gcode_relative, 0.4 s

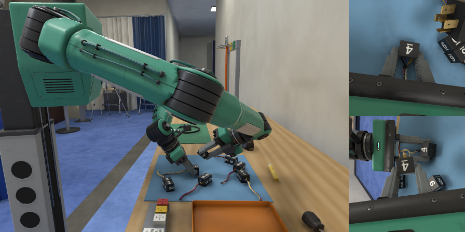R 514 -121 101, -71 43 -56, 68 19 -71, 27. L 477 -71 16, 61 -3 -79, -5 -100 0, 29. Base. Camera 293 -905 415, 14 97 -21, 99 -14 -2

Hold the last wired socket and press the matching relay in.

T1 G91 G1 X0.0 Y0.0 Z0.0 A0.0 B0.0 C0.0 S0.0
T2 G91 G1 X-0.4 Y1.3 Z48.2 A1.5 B-0.8 C-2.3 S0.0
